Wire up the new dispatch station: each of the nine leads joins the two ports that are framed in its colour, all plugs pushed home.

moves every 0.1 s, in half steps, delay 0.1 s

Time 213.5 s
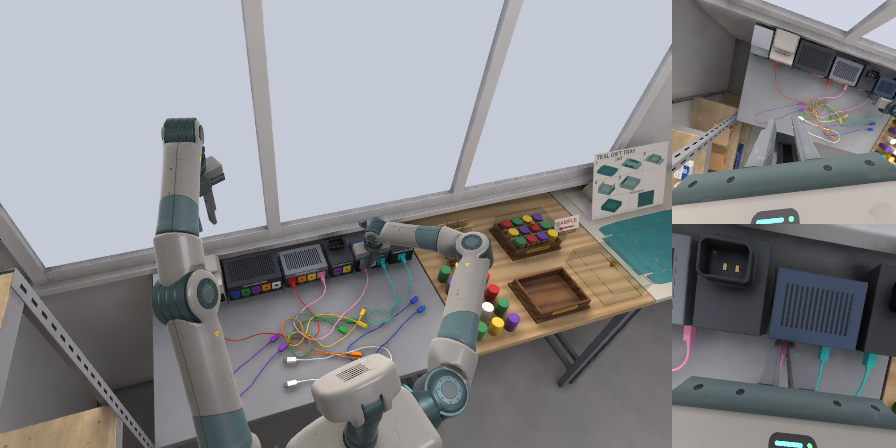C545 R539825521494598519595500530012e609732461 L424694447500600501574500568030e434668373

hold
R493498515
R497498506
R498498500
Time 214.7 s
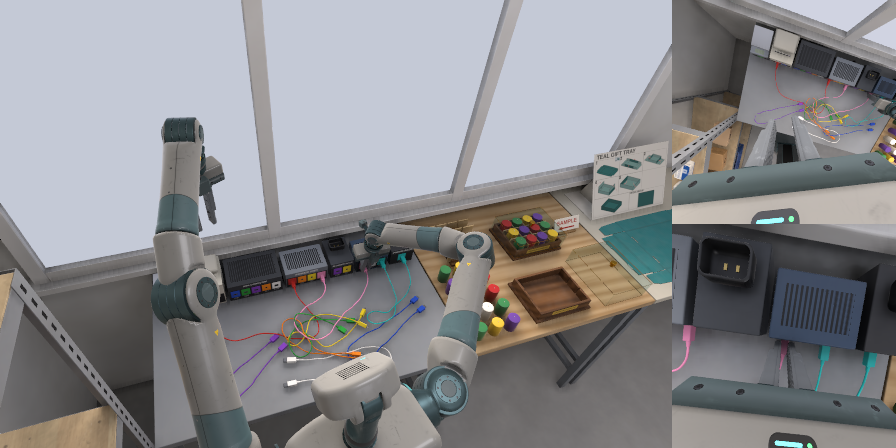C545 R539825521493597521595500530022e610732460 L423694448500600500574500568030e434668373

hold
R501490494
R502476490
R502456478502510500510e507476493
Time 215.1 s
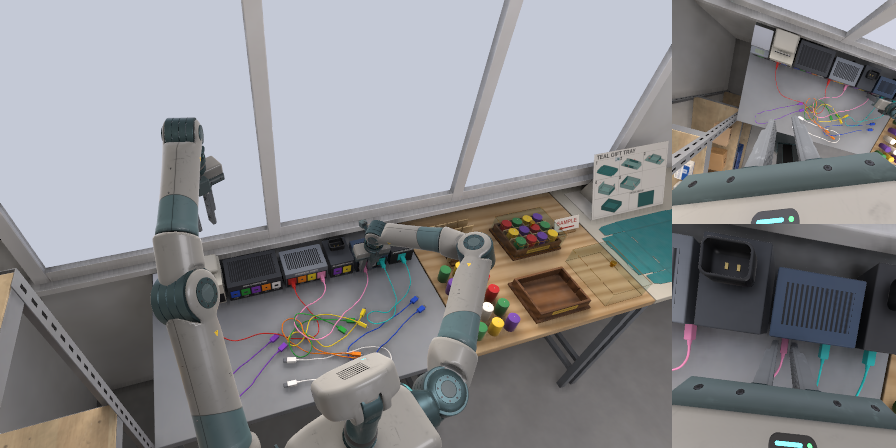C545 R539824520493597521595500530022e610731460 L423694447500600500574500568030e434668372

R498438465502530500500e506464491
R490438448502552500500e497460493
R481452432502572500500e480462501
R472472422504584499500
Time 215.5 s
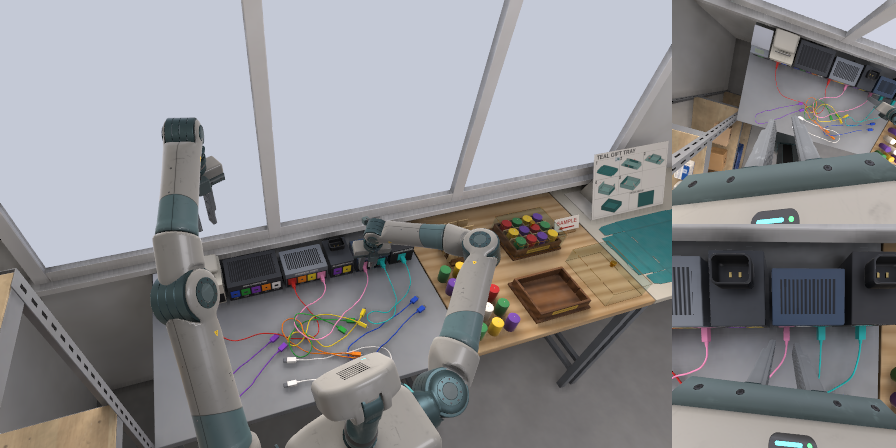C545 R538815514497597524600501509032e612726458 L423694447500600500574500568030e434667372

R469486420504588499500
R467494417504590499500
R465496417502590498500e426478520
R465498415503590496500e417478521
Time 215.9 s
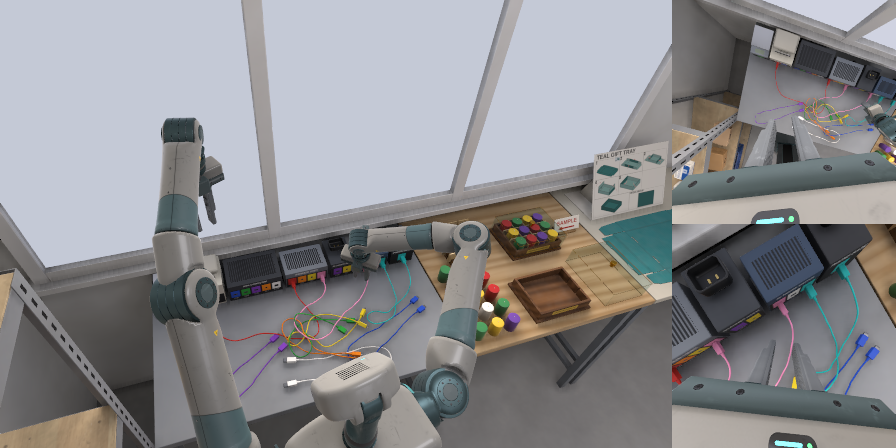C545 R533812499511596524589500455032e604720460 L423694447500600500574500568030e434667372

R465498417503590496500e416482518
R465498417503590496500e418488517
R465498417503590496500e423492513
R465500417501590496500e429494511
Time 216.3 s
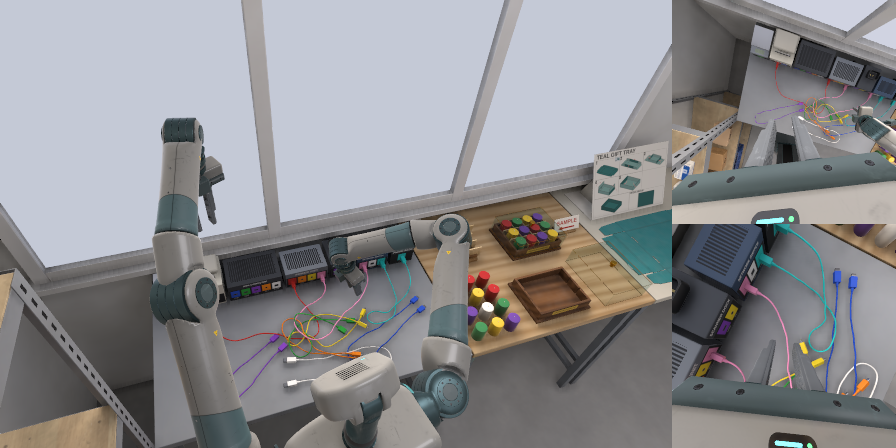C545 R527812484525596515551500414032e590716463 L423694447500600500574500568030e434667372

R465504417501592496500e436500510
R465510419501590496500e444506509
R467518419501590496500e452512508
R470528426499588496500e464518508
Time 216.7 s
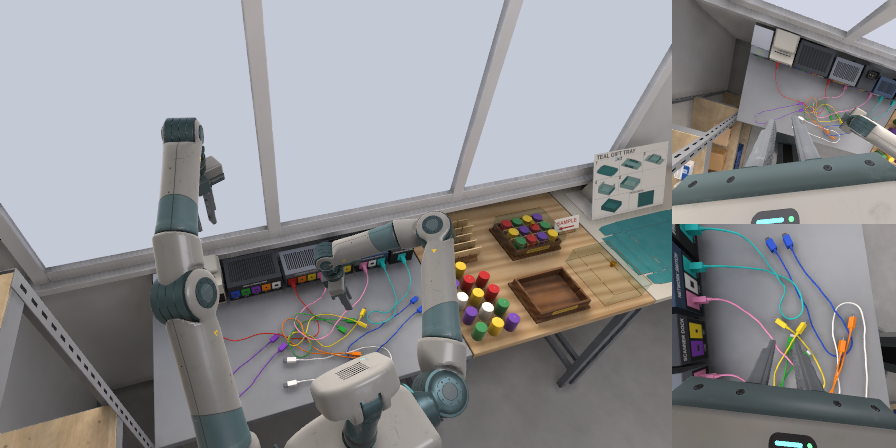C545 R521814470532595499497500400032e578715465 L423694447500600500574500568030e434667372

R474540435498586498500e474528510
R480544448498572498500e484530510
R486538463498550498500
R492524476498526500500
